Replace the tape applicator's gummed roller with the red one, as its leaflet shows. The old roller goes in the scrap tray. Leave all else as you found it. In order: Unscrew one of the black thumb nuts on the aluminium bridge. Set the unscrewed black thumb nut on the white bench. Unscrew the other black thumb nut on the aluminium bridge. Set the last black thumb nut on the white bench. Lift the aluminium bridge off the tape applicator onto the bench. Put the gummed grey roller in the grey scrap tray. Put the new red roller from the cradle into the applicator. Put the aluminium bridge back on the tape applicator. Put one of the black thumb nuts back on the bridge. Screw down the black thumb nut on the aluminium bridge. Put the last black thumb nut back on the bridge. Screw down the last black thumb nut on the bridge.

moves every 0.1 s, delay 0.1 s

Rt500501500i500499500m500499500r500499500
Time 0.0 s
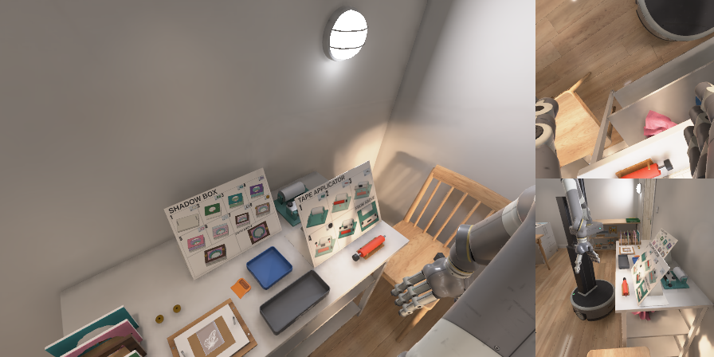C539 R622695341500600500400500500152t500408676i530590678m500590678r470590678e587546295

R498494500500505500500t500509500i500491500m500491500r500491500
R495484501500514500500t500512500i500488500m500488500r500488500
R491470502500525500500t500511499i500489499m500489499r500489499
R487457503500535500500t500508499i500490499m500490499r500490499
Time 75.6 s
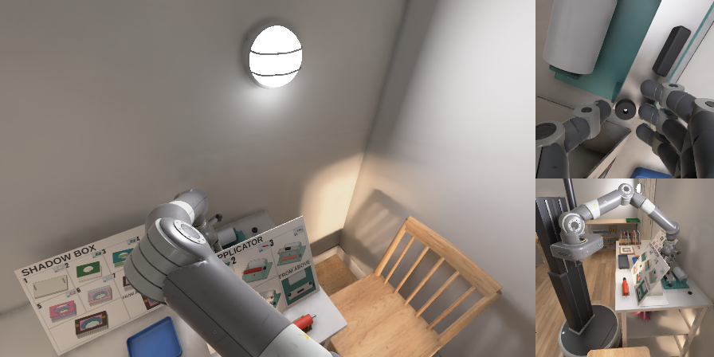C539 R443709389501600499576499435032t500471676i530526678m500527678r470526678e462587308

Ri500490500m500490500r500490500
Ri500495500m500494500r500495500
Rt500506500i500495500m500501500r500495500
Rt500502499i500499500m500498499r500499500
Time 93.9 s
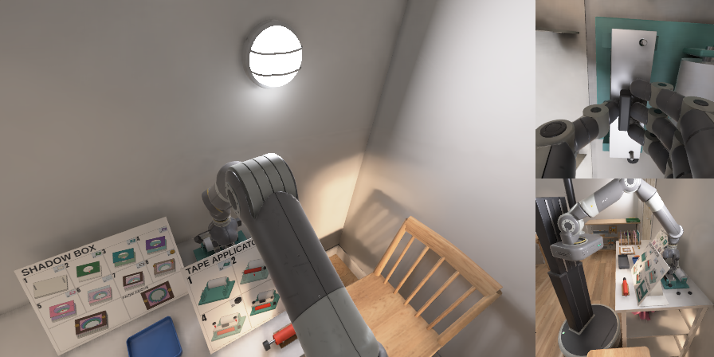C539 R463709395500600500452500588013t500481676i530514678m500517678r470516678e497572332

Rt500502499i500501500m500498499
Rt500512496i500496498m500493498r500494498
Rt500520492i500491496m500489496r500490496
R500495500t500520491i500490496m500488496r500489496
R500487500t500518492
R500480500t500519491i500490496m500487495r500489496
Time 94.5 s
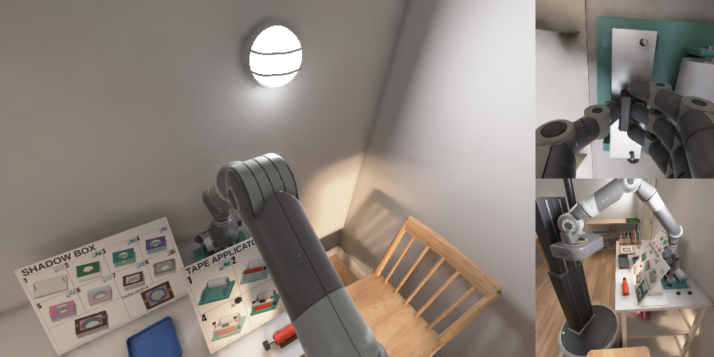C540 R463708395500600500452500588008t500484675i530513677m500516678r470515678e497572331

R501477500t500521489i500489495m500486494r500487495
R508479506499508503500t500524488i500487495m500484494r500486495
R520485517497520507500t500525487i500487494m500483493r500486494
R531491527494530510500
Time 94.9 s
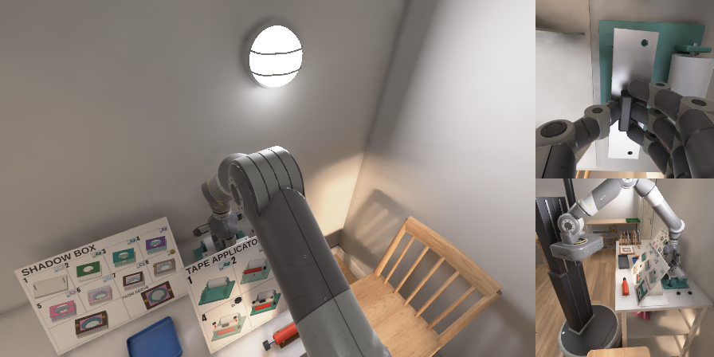C539 R464700396498600500456500590008t500484675i530512677m500516678r470514677e500567329

R537496533492537511500
R539499535490539512500
R539500535488539512500
R540501534486538511500
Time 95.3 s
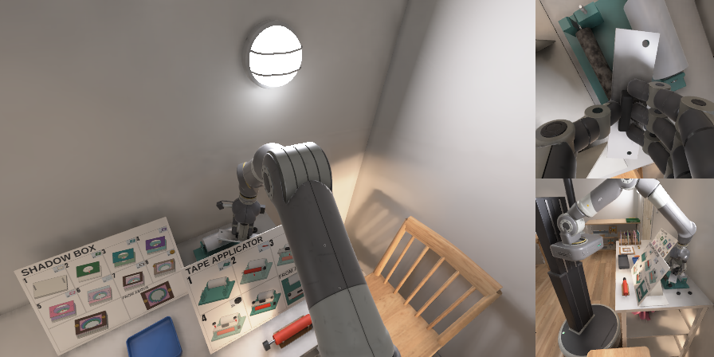C539 R481697411478597493514510598008t500484675i530512677m500516678r470514677e518573340

R539502533484537510500
R536507531483537509500
R533514529481536508500
R526521523481532508500
